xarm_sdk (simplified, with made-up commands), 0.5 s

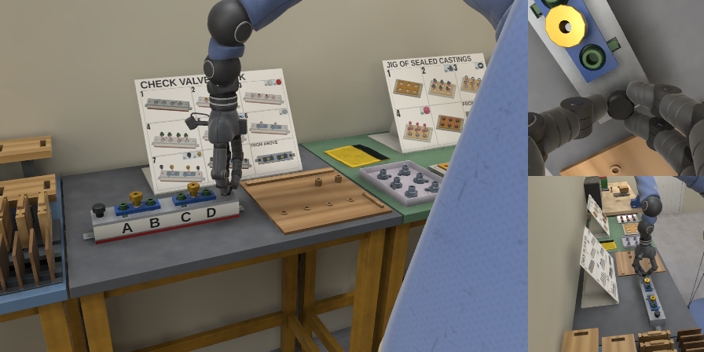R 706 -66 77, 0 0 -100, 56 -83 0, 15, tips 0 -18 176, 15 19 178, -15 19 177. Camera -52 579 520, 65 -65 -39, -71 -70 0
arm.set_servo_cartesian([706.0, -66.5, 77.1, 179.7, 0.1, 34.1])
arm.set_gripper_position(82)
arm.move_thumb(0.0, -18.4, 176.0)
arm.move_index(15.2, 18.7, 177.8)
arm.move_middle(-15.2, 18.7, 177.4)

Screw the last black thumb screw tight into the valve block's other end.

arm.set_servo_cartesian([707.4, -66.1, 77.0, 179.8, -0.2, -14.1])
arm.set_gripper_position(0)
arm.move_thumb(0.0, -8.7, 171.9)
arm.move_index(15.2, 9.6, 174.7)
arm.move_middle(-15.2, 10.7, 174.3)
